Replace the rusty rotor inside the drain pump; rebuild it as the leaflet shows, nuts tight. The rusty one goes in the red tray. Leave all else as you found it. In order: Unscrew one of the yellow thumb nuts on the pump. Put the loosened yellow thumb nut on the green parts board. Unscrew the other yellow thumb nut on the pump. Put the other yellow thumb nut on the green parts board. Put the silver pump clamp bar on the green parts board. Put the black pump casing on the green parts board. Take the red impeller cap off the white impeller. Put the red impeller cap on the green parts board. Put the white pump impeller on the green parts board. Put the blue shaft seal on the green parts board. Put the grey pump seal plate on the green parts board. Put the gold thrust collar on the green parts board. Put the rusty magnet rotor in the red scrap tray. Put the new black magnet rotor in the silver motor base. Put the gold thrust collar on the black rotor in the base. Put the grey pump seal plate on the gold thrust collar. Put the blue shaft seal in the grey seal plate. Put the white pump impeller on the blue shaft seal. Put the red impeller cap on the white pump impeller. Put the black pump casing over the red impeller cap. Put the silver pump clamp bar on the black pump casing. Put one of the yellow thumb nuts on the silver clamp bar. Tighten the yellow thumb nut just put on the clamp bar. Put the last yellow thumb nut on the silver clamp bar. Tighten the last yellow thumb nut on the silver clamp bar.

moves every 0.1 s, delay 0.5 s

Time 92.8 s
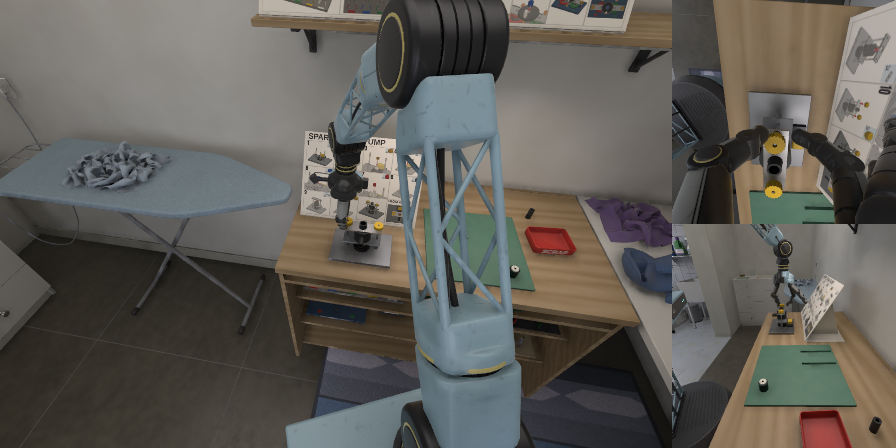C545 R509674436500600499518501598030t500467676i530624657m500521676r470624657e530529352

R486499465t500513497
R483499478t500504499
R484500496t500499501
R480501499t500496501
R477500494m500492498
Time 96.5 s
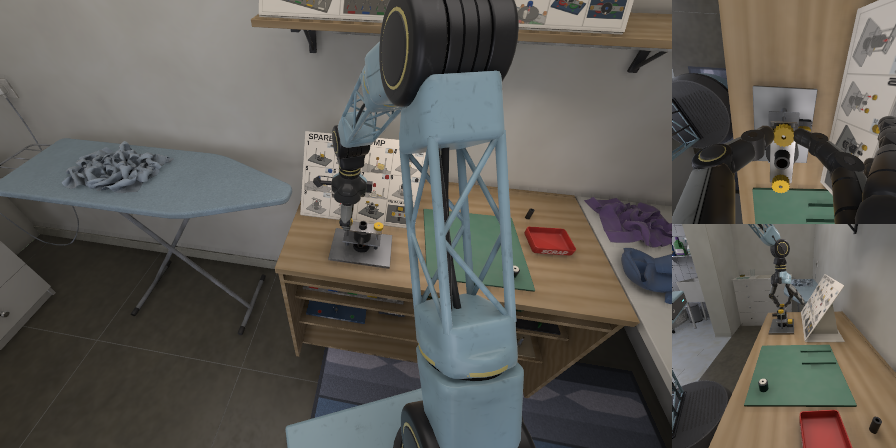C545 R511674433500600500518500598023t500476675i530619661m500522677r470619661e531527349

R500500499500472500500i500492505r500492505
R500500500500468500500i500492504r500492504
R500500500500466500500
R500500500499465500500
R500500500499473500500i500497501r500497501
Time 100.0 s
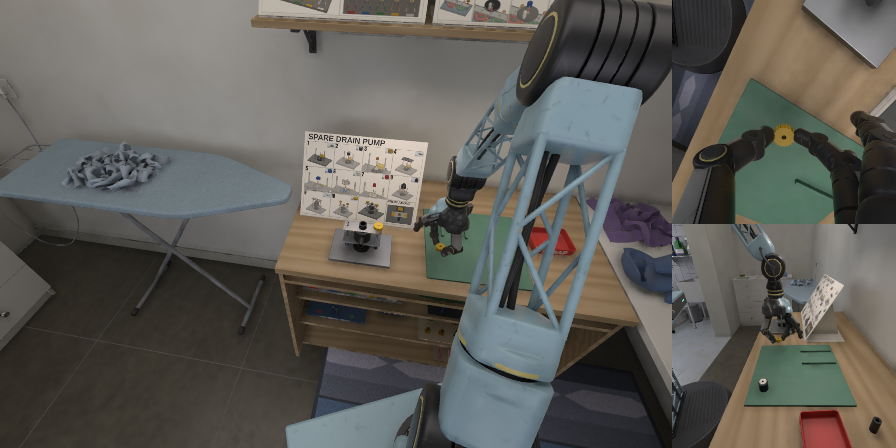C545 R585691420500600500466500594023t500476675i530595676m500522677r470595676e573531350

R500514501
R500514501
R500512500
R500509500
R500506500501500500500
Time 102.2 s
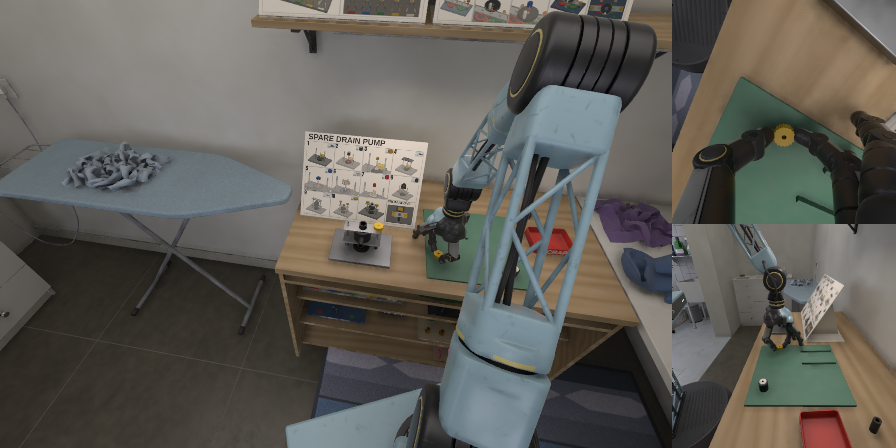C545 R585700421500600500466500594025t500475675i530595676m500523678r470595676e574536356

Rm500506500
Rt500494501
R500498499t500495501m500504501
R500492499m500503501
R500484500t500500501i500529482m500498500r500529482
R500476500500501500500t500507499i500524485m500490498r500524485
R495473501500506500500t500501500i500523484m500500501r500523484
R488475502499512500500i500507494m500502501r500507494
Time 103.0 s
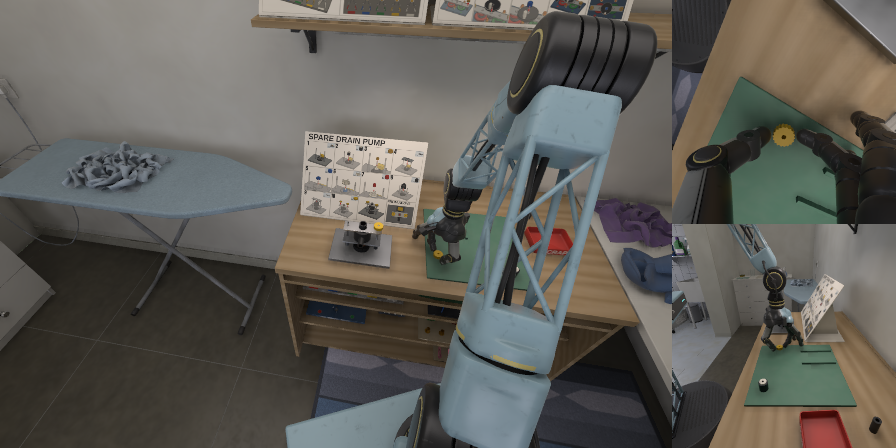C545 R585700421500600500466500594034t500470674i530595676m500528677r470595676e574536356

R481478503499517500500t500498501i500505496r500505496
R477481504500518500500i500504496m500502500r500504496
R475483504500518500500
R475484504500518500500i500502498r500502498
R475485504499519500500
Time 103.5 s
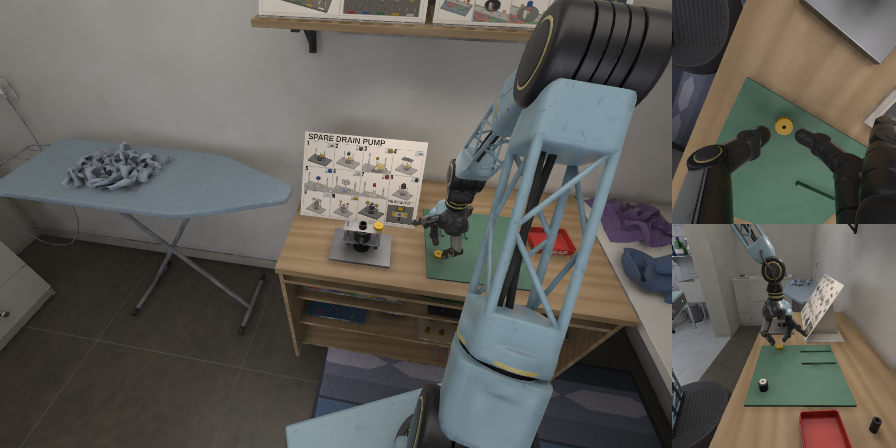C545 R585691421500600501469499595031t500470675i530618663m500525677r470618663e571531350

R475486504499519500500
R475487505500518500500
R474487504500518500500
R474487504500518500500
R474488504500518500500
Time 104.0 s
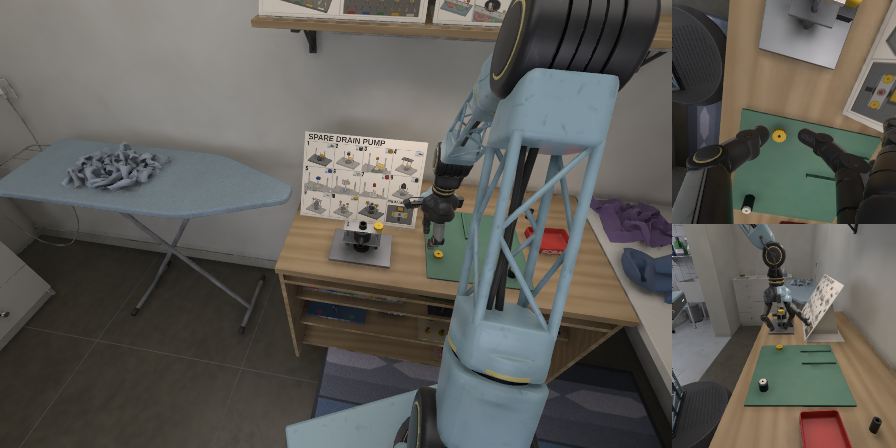C545 R573680422500600500501500600038t500468676i530624657m500529678r470624657e560525346

R474488504500518500500e485496495
R474488504500518500500
R473488504500518500500
R472489505500518500500
R472491505500518500500
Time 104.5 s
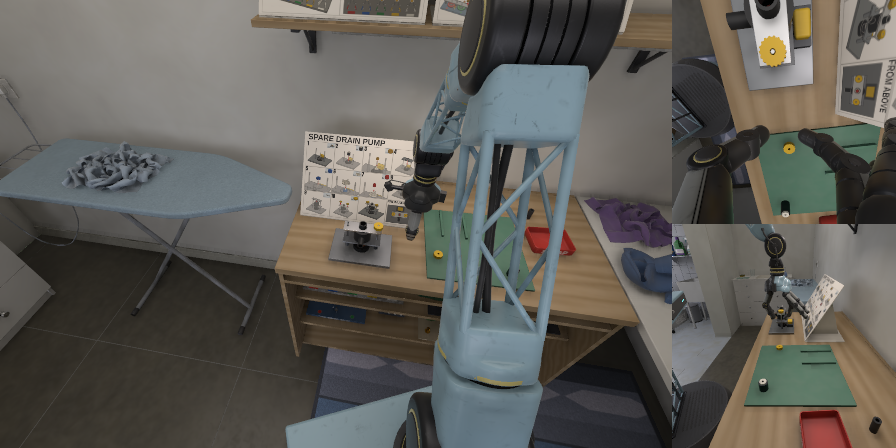C545 R559673425500600500536500593038t500468676i530625657m500529678r470625657e549522344

R474494504500517500500
R478498503500514500500
R486503502500511500500
R493505502500507500500
R497503501500503500500
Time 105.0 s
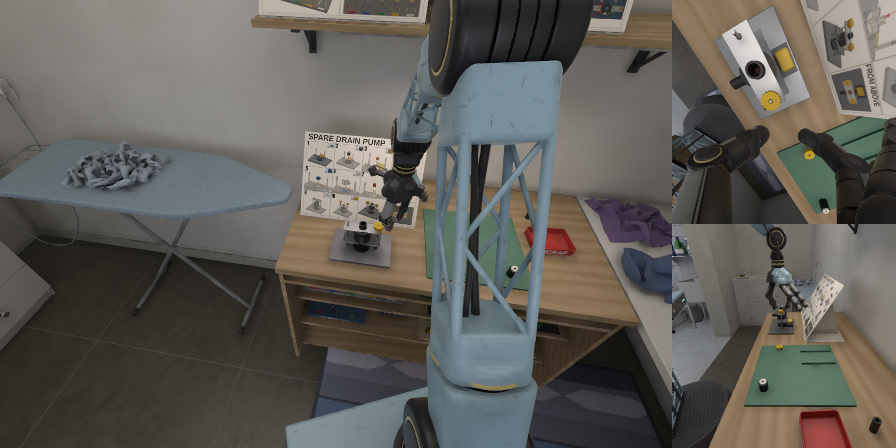C545 R545667427500600500565500576038t500468676i530625657m500529678r470625657e540521341

hold
hold
hold
R501506500
R501512500
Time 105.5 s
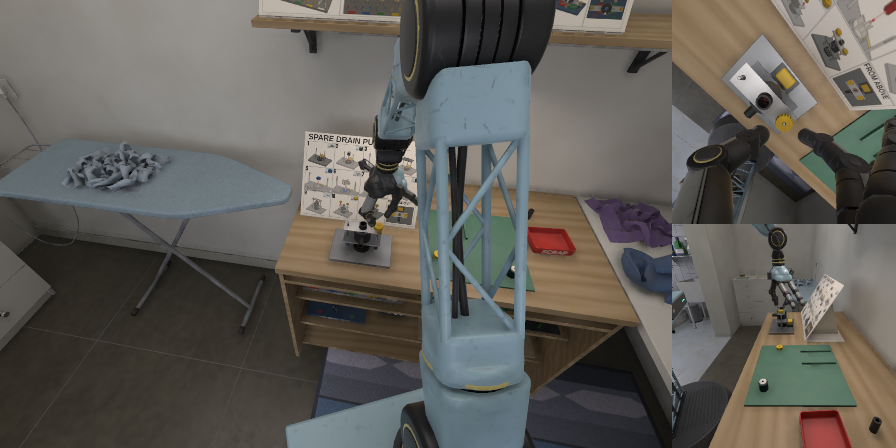C545 R535667428500600500582500558038t500468676i530625657m500529678r470625657e533521341

R501515501
R500514501
R500511500
R500509500
hold
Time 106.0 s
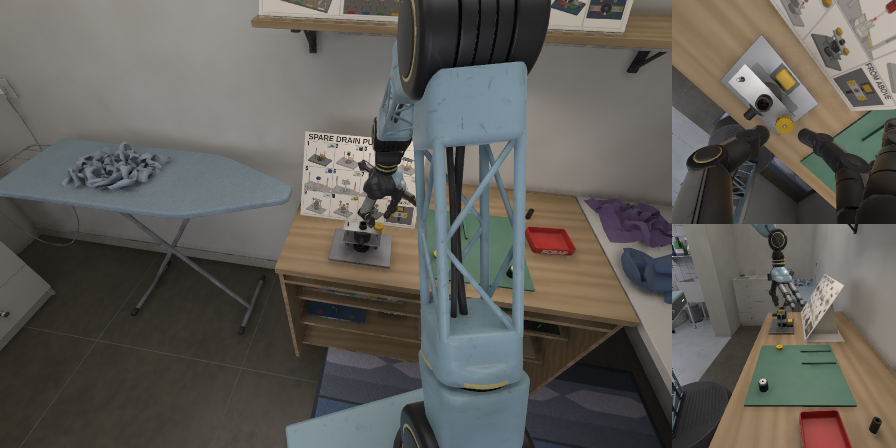C545 R535668429500600500582500557038t500468676i530625657m500529678r470625657e533522342

R500501499
hold
R500500500
Rt500502500m500498500
Rt500506500m500495500
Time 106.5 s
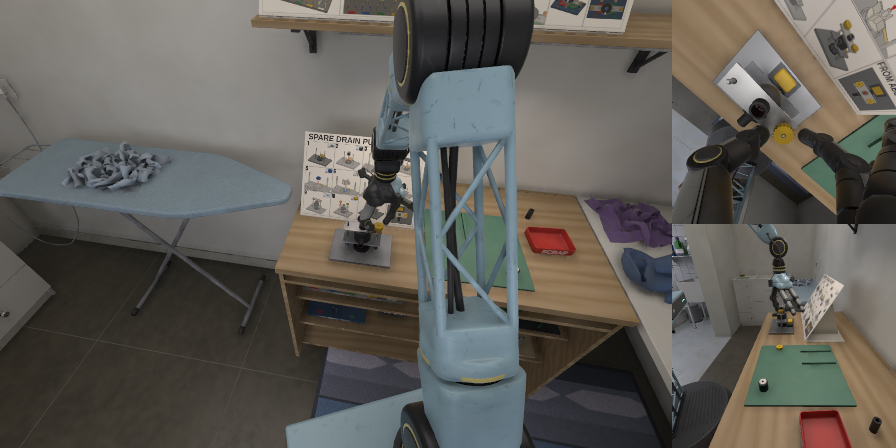C545 R535675429500600500582500557038t500468676i530625657m500529678r470625657e532525346

Rt500509500m500492500
Rt500505500m500494500
Rt500505500m500495500
Rt500506498i500499501m500492497r500499501
Rt500517494i500494505m500476490r500494505
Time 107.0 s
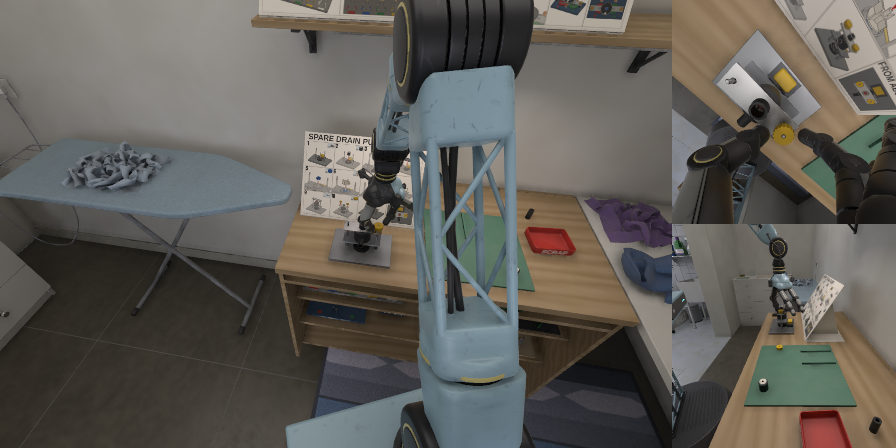C545 R535675429500600500582500557036t500469676i530625657m500529678r470625657e532525346

Rt500526488i500493506m500462480r500493506
Rt500529487i500492506m500459478r500492506
Rt500529487i500492506m500459478r500492506
R500499500500499500500i500492506r500492506
R500499500500494500500i500492505r500492505
R500499500500490500500i500492505r500492505
R500499500500488501500i500492505r500492505
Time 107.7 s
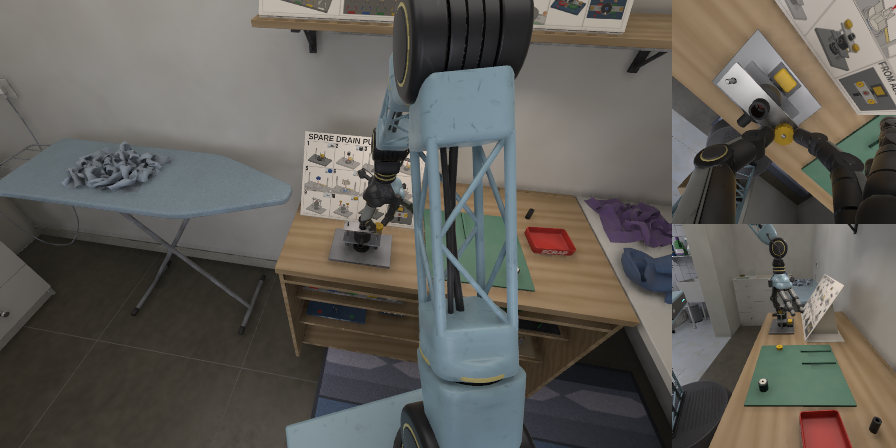C545 R535675429500600500582500557023t500476676i530620661m500522677r470620661e532525346

R500499500500487501500i500492505r500492505
R501499500500486500500i500492505r500492505
R500499500500486500500i500493504r500493504
R500499500500486500500
R500499500500484500500
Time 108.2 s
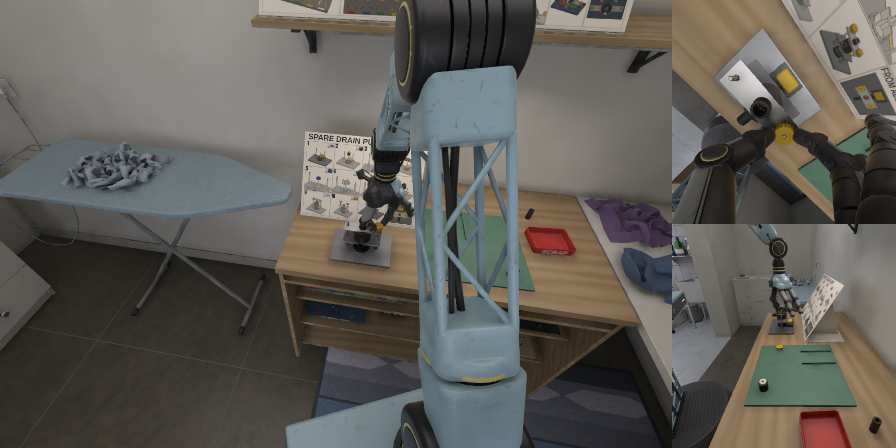C545 R535675429500600500577500563022t500476675i530608669m500522677r470608669e533525346

R500499500500474500500
R500499500500462501500
R501499500500456501500
R501499500500459500500
R500499501500474500500
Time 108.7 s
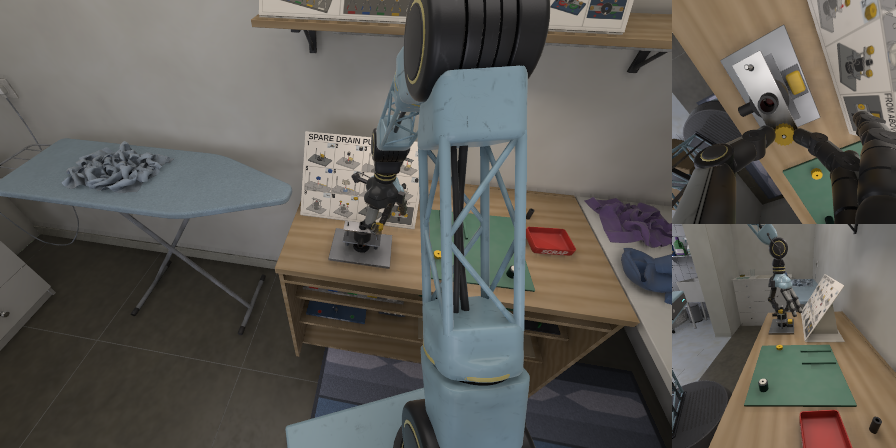C545 R535675429500600500560500580022t500476675i530598675m500522677r470598675e536525346

hold
R500499501499499500500
hold
hold
Rt500522491m500468485
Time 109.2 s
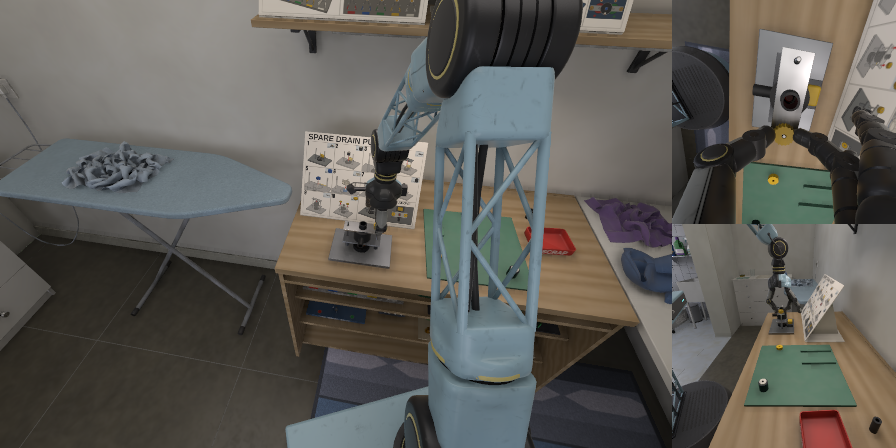C545 R535675429500600501499499600022t500476675i530597676m500522677r470597676e543524347

Rt500508497m500488496
Rt500499500m500500501
Rm500501500
hold
Rt500500499m500501499
Rt500498499m500502499
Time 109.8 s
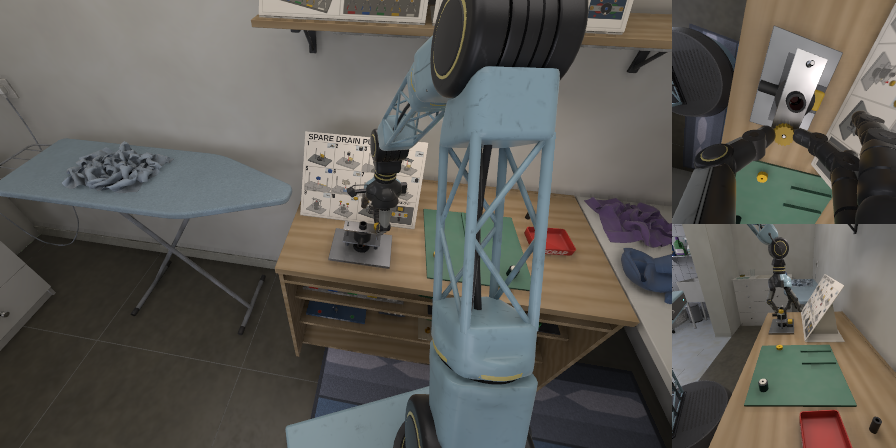C545 R535675429500600500491500600023t500475676i530597676m500522677r470597676e544525347

Rt500497500m500504500
Rt500497500m500502500
Rt500498500i500502499r500502499
R500500499500502500500t500499500i500514492m500501500r500514492
R500500499500515500500i500520487m500501501r500520487
R499500501500526500500i500520487r500520487
R492500508500520500500i500514490r500514490
R487500513i500509493m500501500r500509493
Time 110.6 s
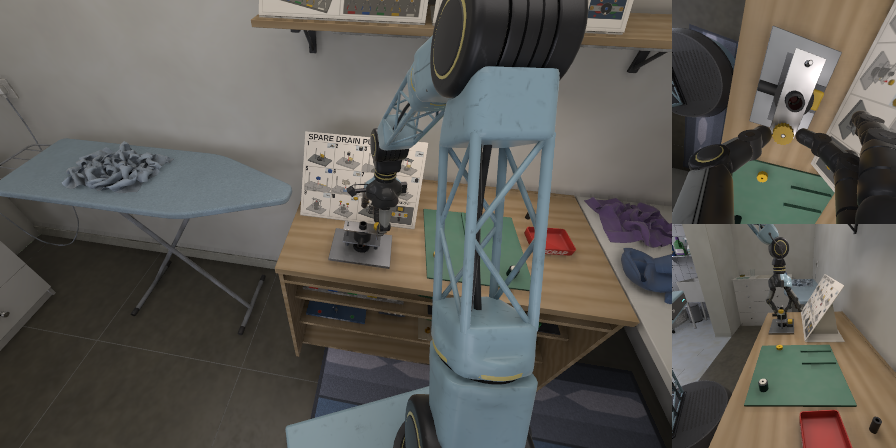C545 R535675429500600500491500600032t500471676i530597676m500526677r470597676e544525347

R495500509
R509500501
R518500499r500501499
R521500502
R520501510t500506499
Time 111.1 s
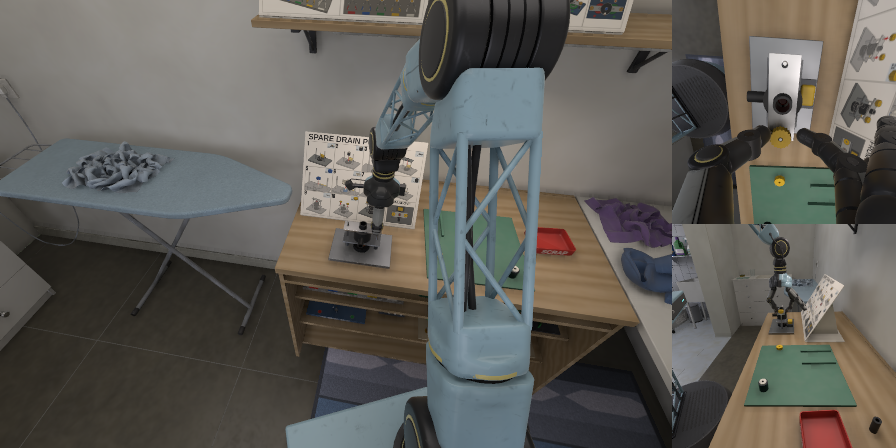C545 R533675431500600500518500598035t500469676i530621660m500527678r470621660e541525348

R517501511t500509499r500502498
R505500491t500513498
R491500467t500514498
R484499469t500510498
R485500488t500501500r500503497
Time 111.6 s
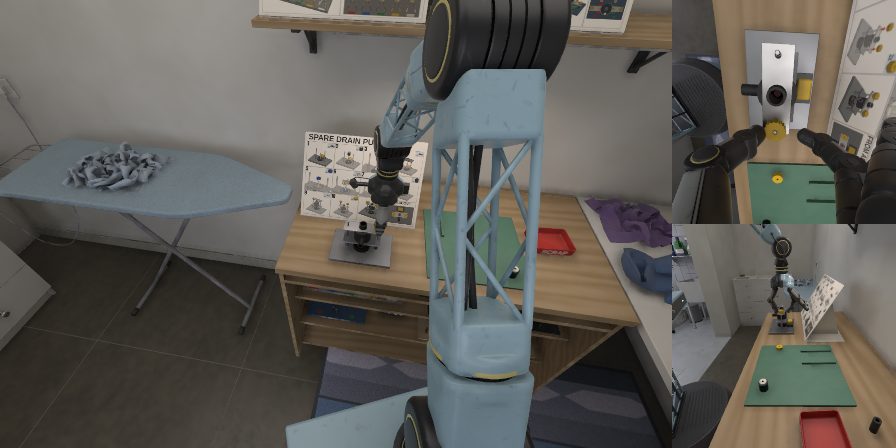C545 R538674432500600499518501598042t500462677i530624658m500528678r470623659e542526349

R483502499t500496501i500501499m500494499
R479500497t500495501m500491499
R480500490m500488498
R485501489m500484497
R497501511m500481496
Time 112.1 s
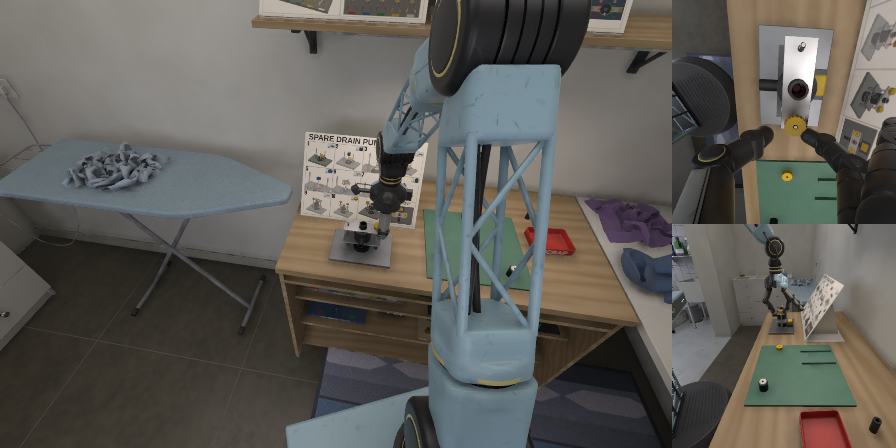C545 R537674425500600500518500598037t500475675i530624658m500535679r470622659e542523344

R509501535m500483496
R516501531m500490498e511512518
R517501510m500501501
R518498499i500502498m500507502
R521500502t500503499m500508502
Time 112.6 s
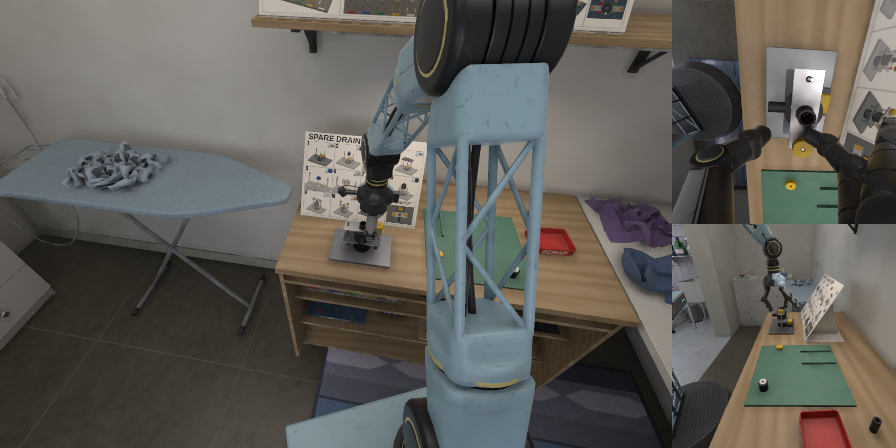C545 R529674423500600500517500599039t500470676i530623659m500532679r470622660e538522343

R520500510t500506499
R516500511501500500500t500509498
R504500490t500512497
R490500467t500513497
R483499469t500509498
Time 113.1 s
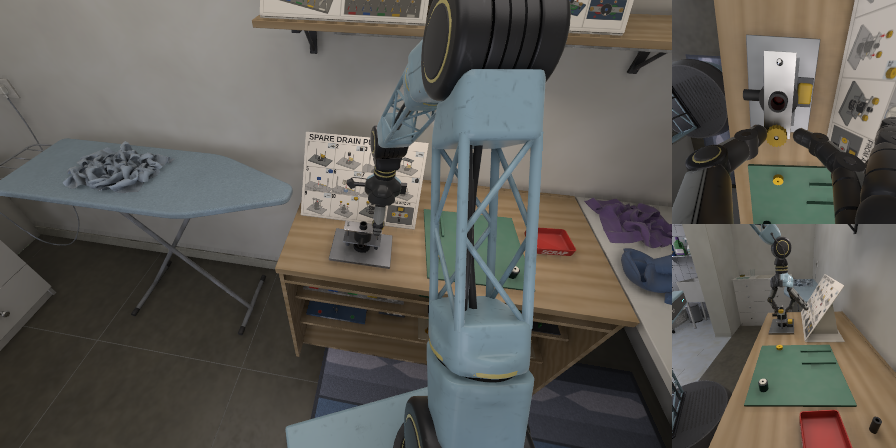C545 R536674432500600499518501598037t500464677i530623659m500524678r470622660e542526349

R484499488t500500501r500504496
R482501499t500497501i500503497
R479501497t500496501m500491498
R480501490m500488497
R485501490m500484497
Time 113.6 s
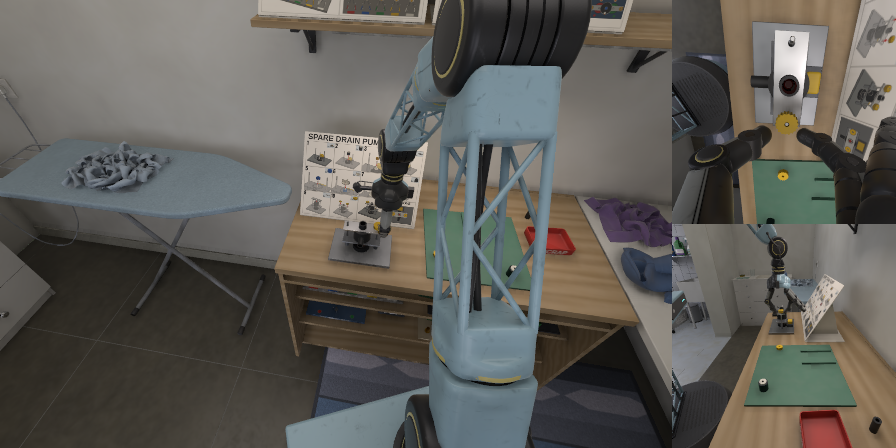C545 R539675427500600500517500598033t500471675i530623659m500527678r470622660e544524346

R496501511m500481496
R508501535t500499500m500482496
R516501531m500490497
R517500510m500501501
R518498498m500507502
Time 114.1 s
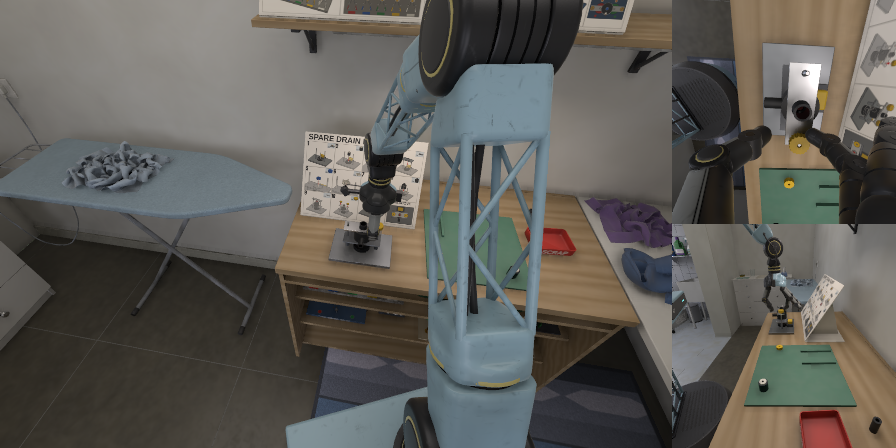C545 R530674423500600501518499598045t500471676i530622659m500539680r470622659e540522343

R521500502
R521500510t500506499m500505501
R516500511t500509499
R503500490t500512498
R490500467t500513498
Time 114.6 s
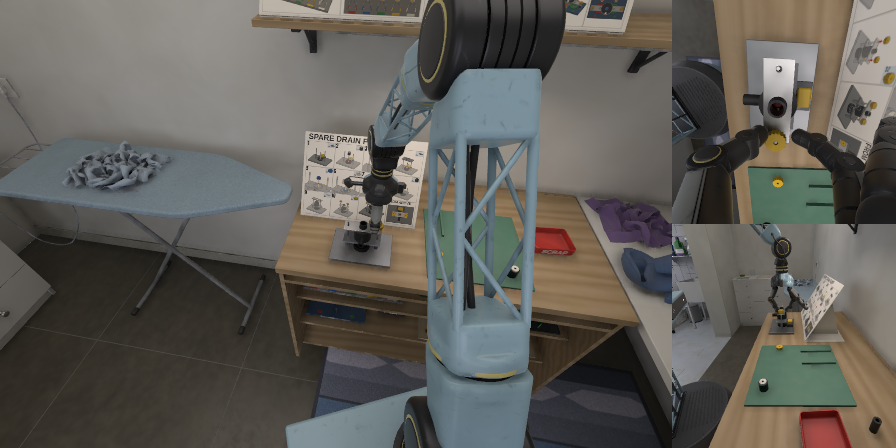C545 R534674432500600500518500598032t500466676i530622659m500521676r470622659e541526349

R483499469t500509498
R484499488t500501500
R482501499t500497500
R479501497t500496501m500491499
R480501490m500488498
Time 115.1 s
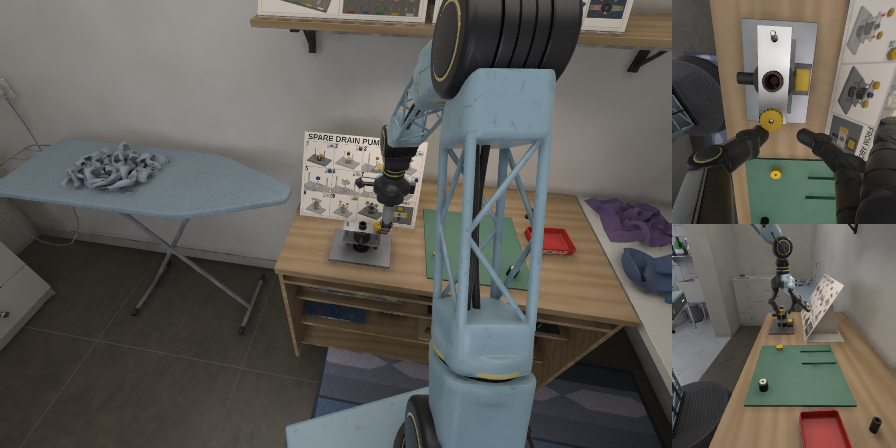C545 R540675429499600500517500598035t500470676i530622659m500528678r470622659e544526348

R485501490m500484497
R496501511m500481497
R509501534t500499500m500483497
R516501531m500490498
R517500510m500502500
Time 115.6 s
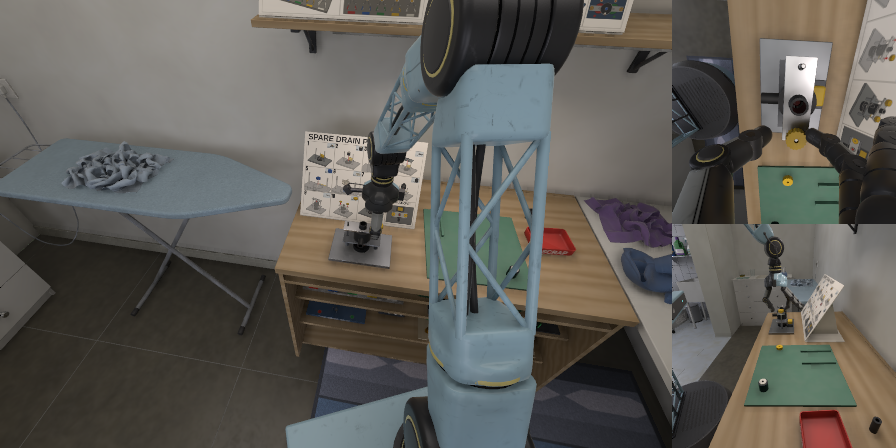C545 R532674424500600501518499598045t500471676i530622659m500539680r470622659e540522343

R517498499m500507501
R521500502
R521500510t500506498m500505501
R517500515t500509498
R510500513t500512498
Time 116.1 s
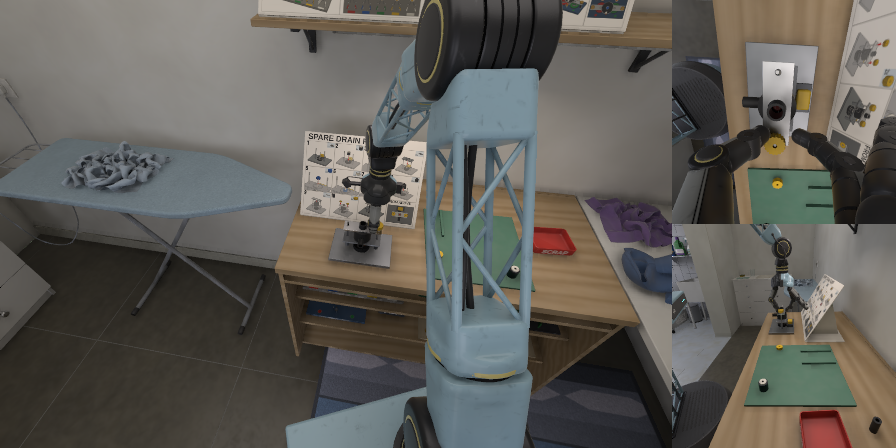C545 R532675432500600499518501598029t500468676i530622659m500520676r470622659e540526348

R503500507t500514497
Rt500513497
R497500502
hold
R497499501
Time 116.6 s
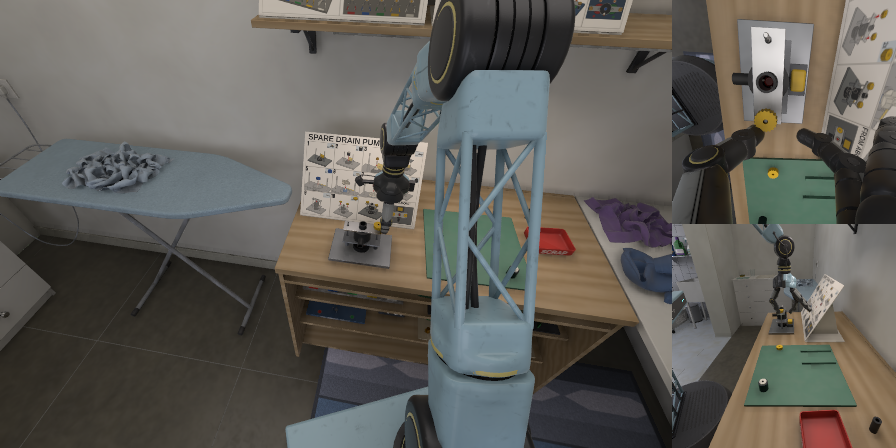C545 R542674435500600499517501598042t500462677i530622659m500528678r470622659e544527350

hold
R494499490t500501500
R488499469
R483499460t500496501
R480498475t500494502
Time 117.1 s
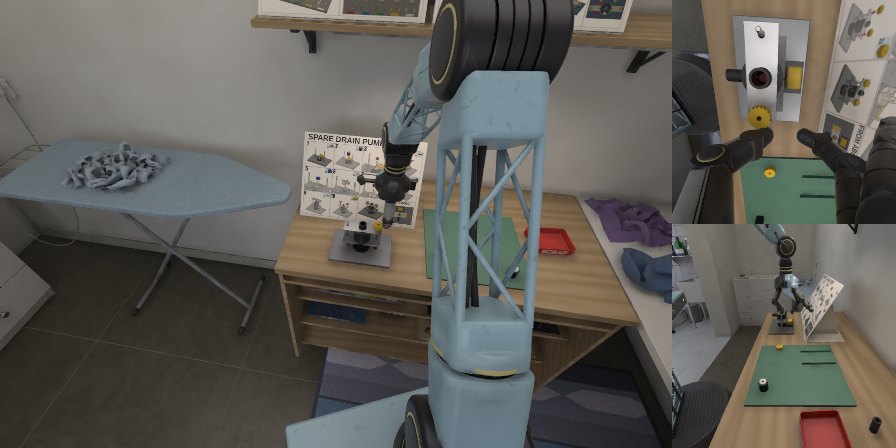C545 R542675436500600500517500599031t500474675i530622659m500528678r470622659e545527351

R483500494t500494501
R481501499t500496501m500493499
R480500494t500497501m500490499
R482501487m500486498
R489501496m500483497
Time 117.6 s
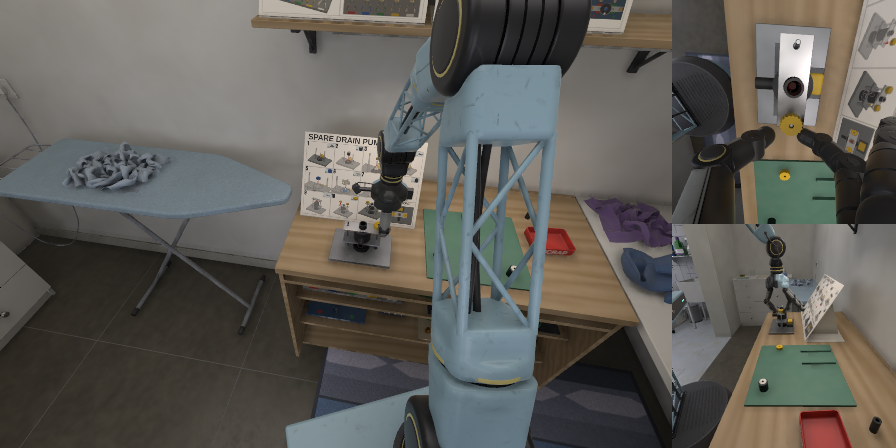C545 R538674425500600501517499598034t500475674i530622659m500532679r470622659e543523345

R501501522m500481496
R512501536m500484496e508516523
R516501522m500494499e511509513
R516499503m500504501
R519499499m500507502
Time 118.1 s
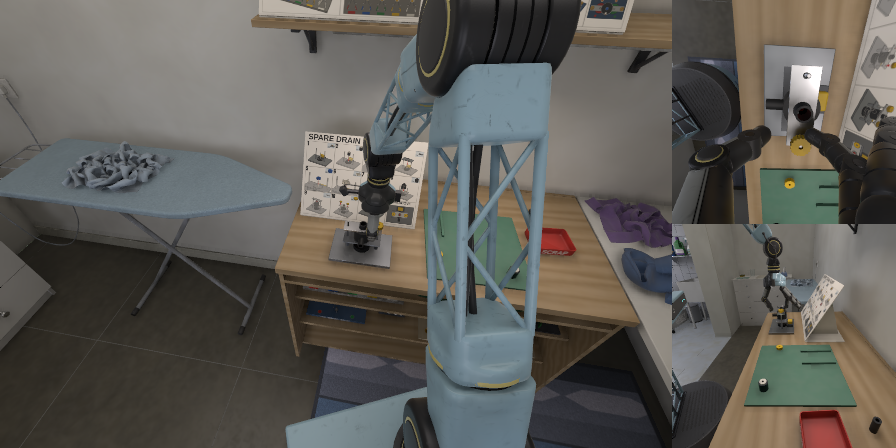C545 R529674423500600501517499598044t500470676i530622659m500537680r470622659e539522342

R521501505t500504499m500507502
R520500513t500507498m500504501
R512500505t500510498
R497500479t500511498
R485500463t500509498
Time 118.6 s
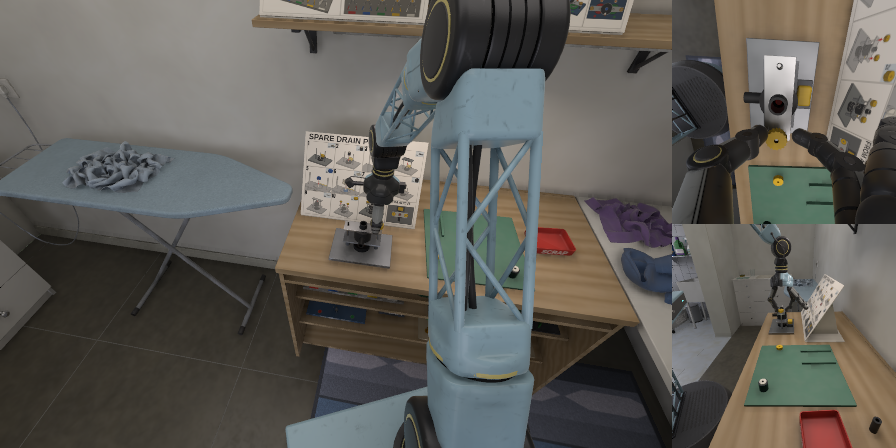C545 R534674432500600500518500598031t500466677i530622659m500521677r470622659e542526349

R483498475t500503499
R484500495t500499500
R481501499t500497501
R480500494t500497501m500490498
R482501487m500487497
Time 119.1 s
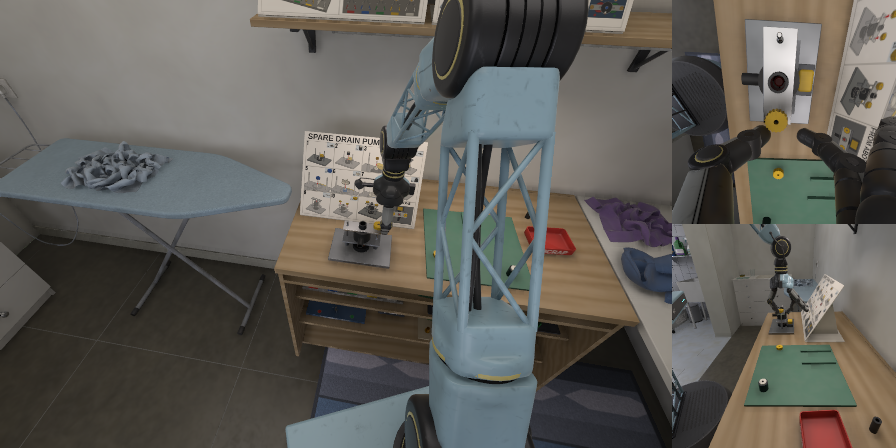C545 R540674427500600500517500598033t500471676i530622659m500528678r470622659e545525347

R491501497m500484496
R503500523m500483496
R512501537m500490498
R516501523m500497500
R516499503m500504502
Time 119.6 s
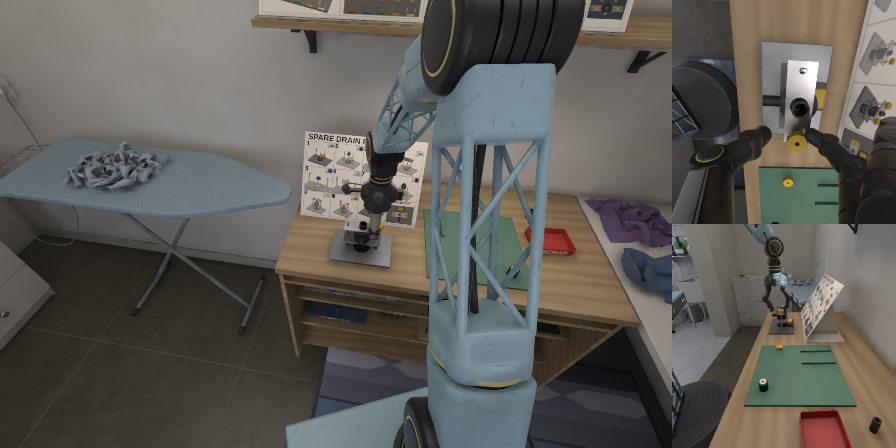C545 R531674424500600501517499598044t500471676i530622659m500538680r470622659e541522343

R520499499m500507502
R522501505
R521500513t500507498
R513499505t500510498
R500500479t500513497
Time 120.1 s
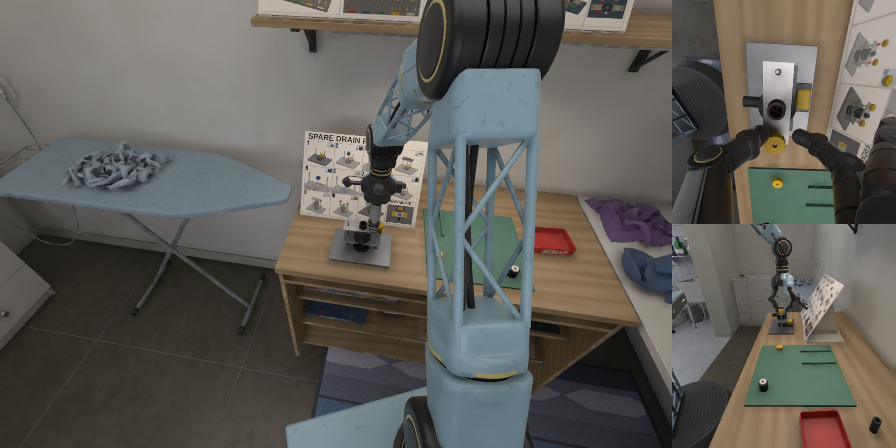C545 R532674432500600499517501598030t500468676i530622659m500521676r470622659e541526348

R488499465t500514497
R483498476t500506499
R484500495t500499500
R480501500t500497501m500493499
R478500495m500491498
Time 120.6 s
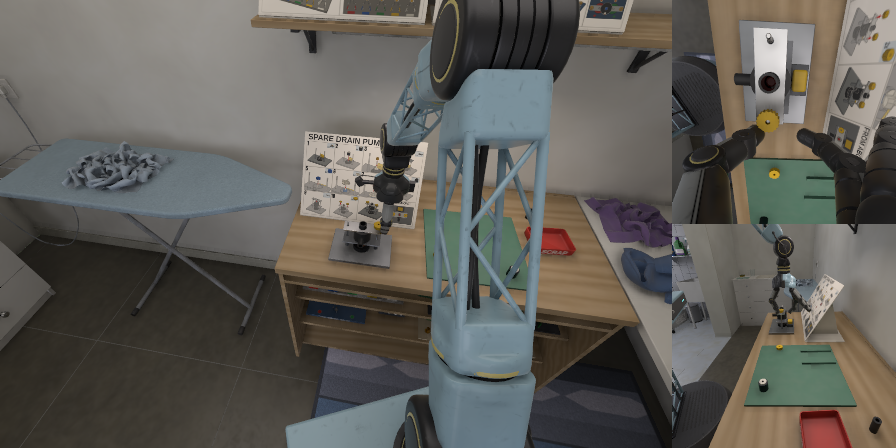C545 R541674432500600500518500598040t500465677i530622659m500528678r470622659e544526349

R479500488t500498501m500486498
R487500497m500482496
R500500522m500479496
R512501535m500483496
R517501522m500495499
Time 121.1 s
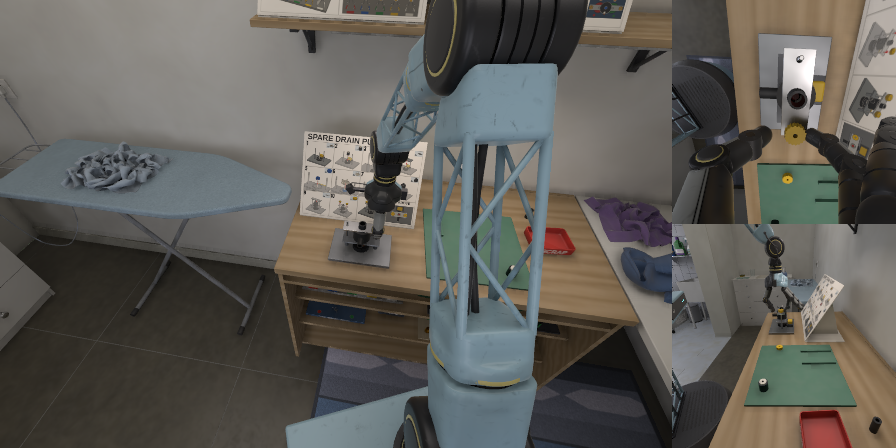C545 R533674424500600501518499598044t500472675i530622659m500539680r470622659e541522343

R517499504m500505501
R519499499m500508502
R521500505
R522500513t500506498
R515499508t500510497
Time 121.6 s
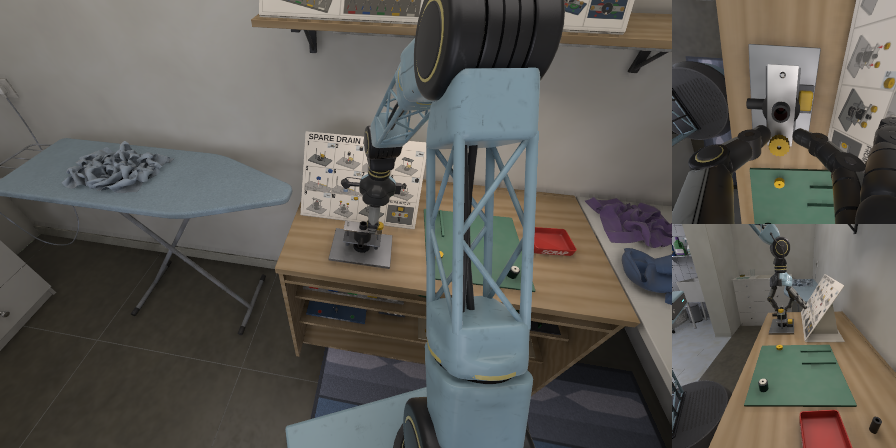C545 R532674432500600500518501598028t500469676i530622659m500520676r470622659e539525347

R503500489t500513497
R490499478t500514497
R481499486
R483500499t500500501
R491501502t500497501
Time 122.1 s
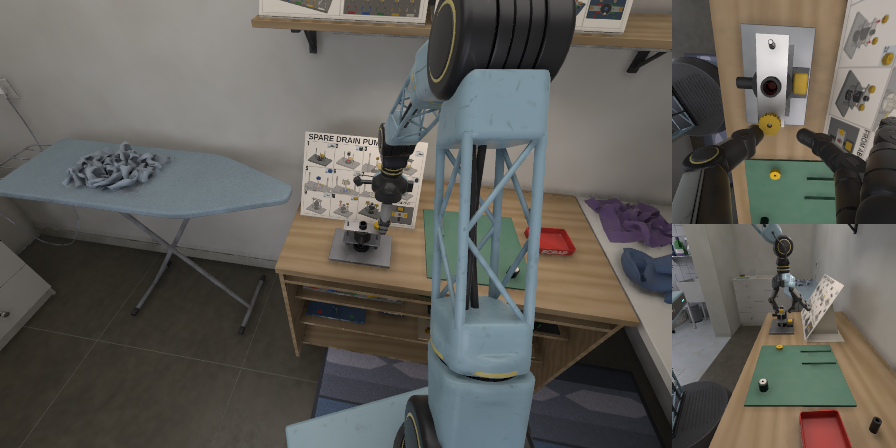C545 R541674434500600499518501598044t500460677i530623659m500528678r470622659e544526349

Rt500496501
hold
hold
R500501500t500503500i500502498m500497500r500503497
R500501500t500504500m500495500
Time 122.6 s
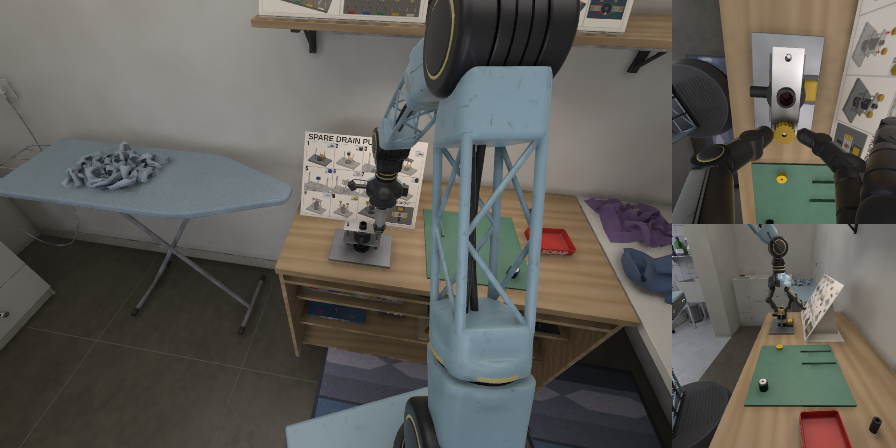C545 R535674428500600500518500598031t500473675i530623659m500528678r470622659e542524346

hold
Rt500504500m500495500
Rt500504500m500501500
Rt500504499m500493498r500503497
Rt500512496i500499500m500478492r500499500
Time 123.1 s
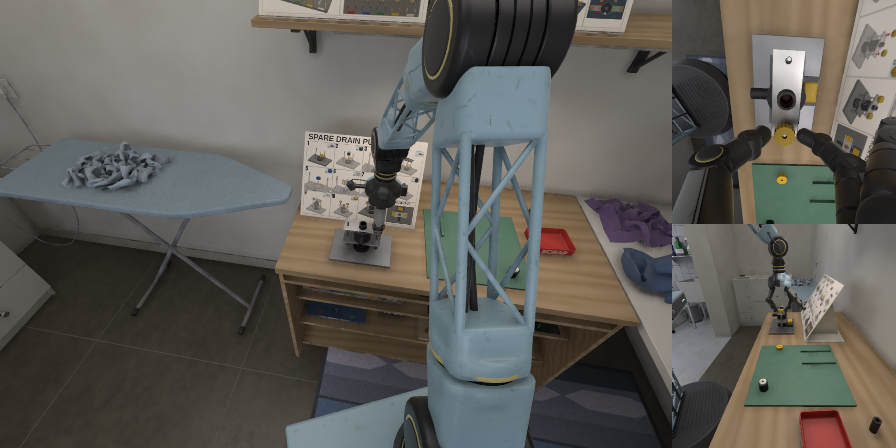C545 R535674429500600500518500598032t500472675i530622659m500526678r470622660e541524346

R501499500t500520491i500496503m500465484r500496503
R501498500500498500500t500523490i500493505m500464482r500494505
R500497500500496500500t500524490i500494504m500464482r500495504
R500497500500492500500t500523491i500497502r500496503
R500497500500487500500i500499500
R500497500500480500500m500464483r500497502
R500500500500474500500
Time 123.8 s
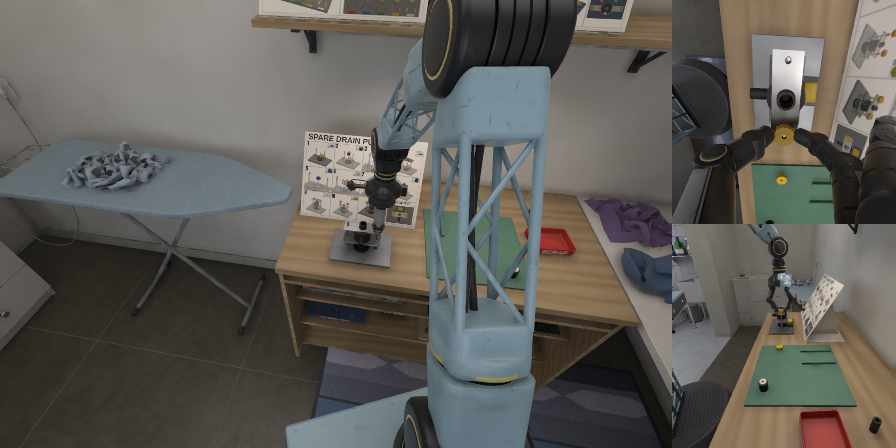C545 R535674429500600500517500598023t500476675i530617664m500522678r470616664e541524346

R500500500500470500500
R500500500500467500500e517502501
R500500500500465500500t500522491i500505497m500465483r500498501
R501500500500467500500
R500499500500480500500
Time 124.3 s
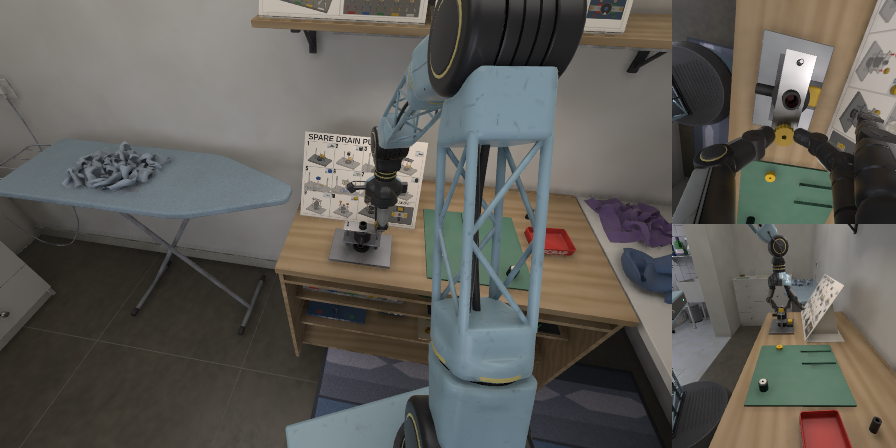C545 R535673429500600500497500600022t500476675i530604673m500522678r470610669e544524346

Rr500497502
hold
R500500500
R500499500500500500500t500520492m500467485r500499500
R500494500t500518493m500470487
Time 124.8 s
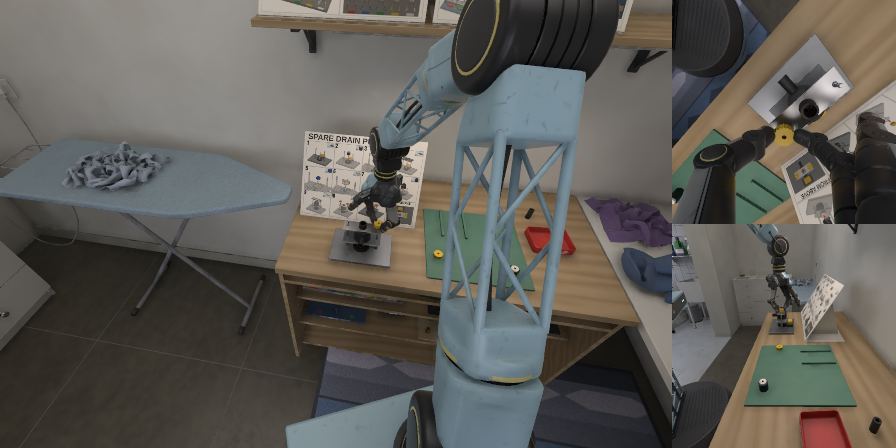C545 R535673429500600500440500580022t500476675i530605672m500522678r470607671e551524346

R501487500t500517494m500472489
R505481499500499500500t500516494m500474489r500497502
R513480499499497500500t500515495m500475490r500495502
R526489499499495500500t500514495r500496502
R537500498500494501500m500476490
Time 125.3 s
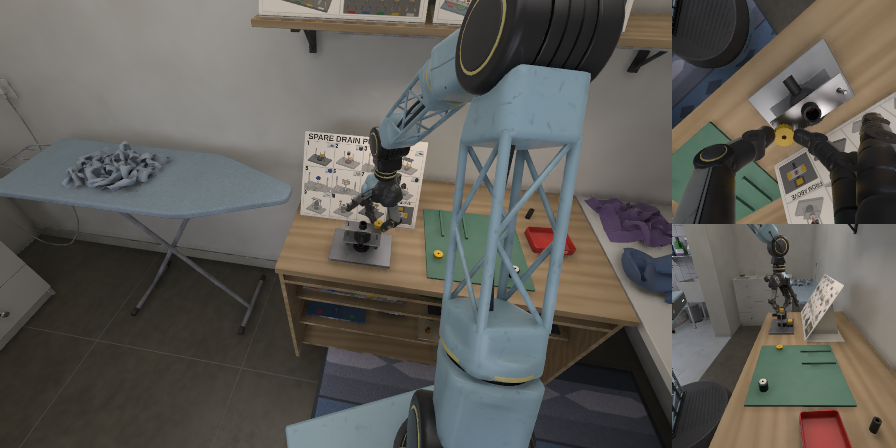C545 R535673429500600500436500577022t500476675i530607671m500522678r470604673e552524346

R545510497500493501500r500497501
R548515496500492500500m500477491
R548520496500492500500t500513495r500497501
R547521496500491500500r500498501
R547522497500491499500
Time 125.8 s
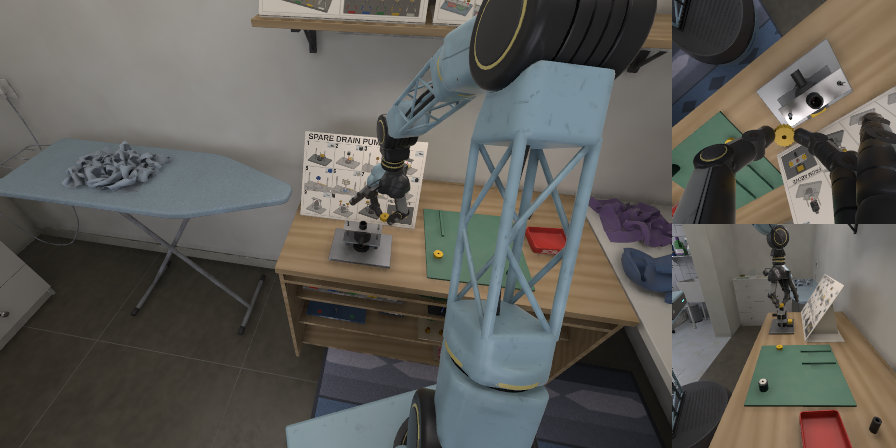C545 R541665428500600500432500574023t500476675i530608671m500522678r470599675e555521341

R546523497500491499500
R545524497500491500500
R546524497501491500500
R544525496501492500500
R540525497500492499500
